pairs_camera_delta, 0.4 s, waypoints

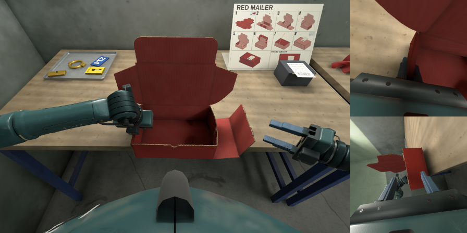R 279 46 480, -81 -33 48, 16 66 73, 63. L -122 34 589, 1 28 96, 100 2 -1, 9. Base. Head 0 48. Camera 1266, 0 -67 -74

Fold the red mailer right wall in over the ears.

R: position x=-36 y=+54 z=+30 rotation rx=-0.4 ry=-1.5 rz=+0.3 | L: position x=+0 y=+1 z=+1 rotation rx=-0.1 ry=-0.1 rz=+0.1 grip=-9 | base forward=+0 left=+0 turn_left=+0.0 | head pan=+0.1 tilt=-0.1
